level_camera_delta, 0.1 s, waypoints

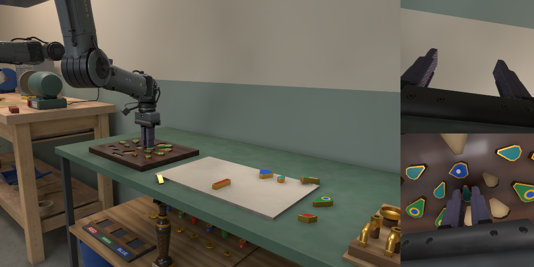R -197 288 1131, 0 100 0, -74 0 67, 17. L -419 -16 1362, 69 17 71, -71 -4 70, 94. Base. Camera 323, 0 21 98, 100 -1 0

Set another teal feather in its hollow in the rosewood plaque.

R500499500500500500510 B500500500
